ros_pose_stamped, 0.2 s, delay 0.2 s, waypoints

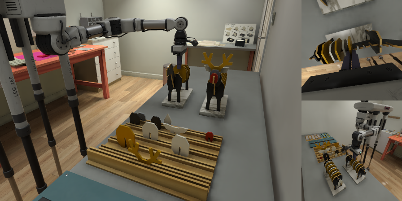R 660 435 197, 0 0 -100, 1 -100 0, 4. Base. Camera 955 -640 493, -37 83 -41, 92 40 -2
pose: {position: {x: 0.6600, y: 0.4351, z: 0.1969}, orientation: {x: 1.000, y: 0.007, z: 0.000, w: 0.002}}
gripper: {position: 0.0044}
base: {forward: 0.0000, left: 0.0000, turn_left: 0.000}

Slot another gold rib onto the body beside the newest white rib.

pose: {position: {x: 0.6600, y: 0.4353, z: 0.1684}, orientation: {x: 1.000, y: 0.013, z: 0.001, w: 0.006}}
gripper: {position: 0.0004}
base: {forward: 0.0002, left: 0.0001, turn_left: 0.000}
